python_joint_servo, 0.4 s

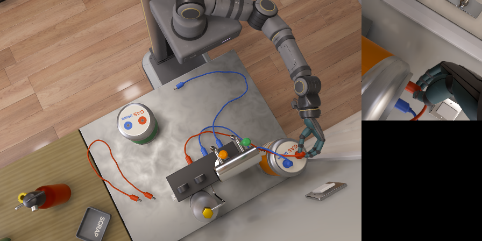R joints -63 101 -105 78 -96 -26 123, 693 88 227, 50 -81 -30, 86 51 5, 10, tips 10 29 104, 17 52 105, 5 51 106. Torso joints 549. Base. Camera 553 -295 1146, -15 8 -99, 46 89 0
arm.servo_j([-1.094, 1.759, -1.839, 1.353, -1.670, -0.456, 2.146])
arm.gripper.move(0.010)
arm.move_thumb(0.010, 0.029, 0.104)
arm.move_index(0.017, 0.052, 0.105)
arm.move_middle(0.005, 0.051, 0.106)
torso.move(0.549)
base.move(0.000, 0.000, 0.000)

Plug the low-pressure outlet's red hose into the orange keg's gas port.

arm.servo_j([-1.092, 1.754, -1.835, 1.340, -1.674, -0.475, 2.144])
arm.gripper.move(0.000)
arm.move_thumb(0.010, 0.027, 0.104)
arm.move_middle(0.005, 0.052, 0.106)
torso.move(0.548)
